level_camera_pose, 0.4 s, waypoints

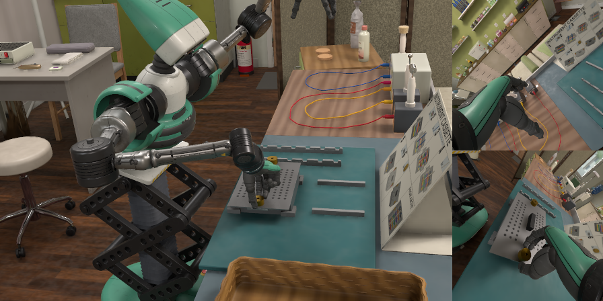R 25 696 1174, 1 100 -1, 41 0 91, 36, tips 15 21 124, 23 72 125, 6 72 125, -10 40 66, -22 39 59. L 237 356 1681, 0 100 0, -93 0 37, 96, tips 15 12 123, 21 -106 124, 4 -106 125, -13 -107 122, -28 -104 102. Base. Camera 765, -3 43 90, 100 8 0
R506674543501600499541500591036t500500500i500500500m500500500r500500500l500500500 L559589670500600500407500537096t500500500i500500500m500500500r500500500l500500500 B500500500

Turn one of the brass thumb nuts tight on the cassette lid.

R506674544501600501452500588034t500502500i500498500m500498500l500500499
